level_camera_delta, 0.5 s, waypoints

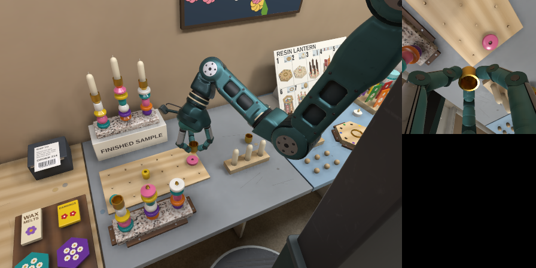R -6 571 562, 1 100 1, 73 -1 69, 24, tips 0 -20 151, 17 10 151, -18 10 152. Base. Camera 730, 2 68 73, 100 -3 0

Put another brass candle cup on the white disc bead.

R466454396499468500486t500514494i484490491m517490491 B500500500
